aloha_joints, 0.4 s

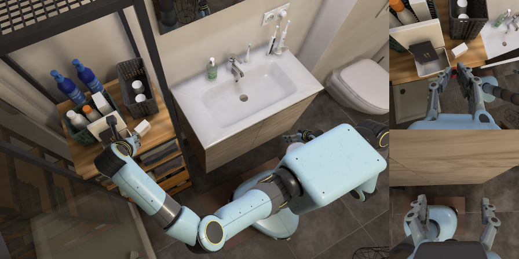R joints -35 -1 131 0 -63 -1, 278 -239 713, 50 0 -86, 1 -100 0, 104. L joints 16 124 68 138 -85 149, 406 612 1361, 56 -17 -81, -25 -97 3, 12. Torso joints 412. Camera 19 517 2094, 39 -15 -91, -46 -89 -5
[0.273, 2.157, 1.181, 2.406, -1.479, 2.607, 0.12, -0.617, -0.015, 2.290, -0.005, -1.094, -0.018, 1.00, 0.412]

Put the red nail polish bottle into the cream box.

[0.116, 2.203, 1.048, 2.434, -1.392, 2.593, 0.00, -0.617, -0.014, 2.291, -0.005, -1.095, -0.018, 1.00, 0.412]
